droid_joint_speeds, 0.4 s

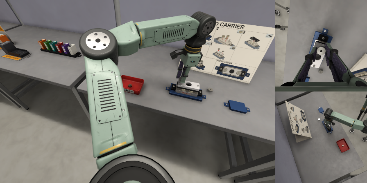R joints -17 112 88 92 68 91 -161, 672 -280 101, 0 0 -100, 100 -9 0, 26. Torso joints 617. Camera 235 -8 496, 68 -7 -73, -11 -99 0

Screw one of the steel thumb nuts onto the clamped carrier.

[0.00, -0.02, 0.03, 0.02, 0.02, -0.03, -0.01, 1.00, 0.000]
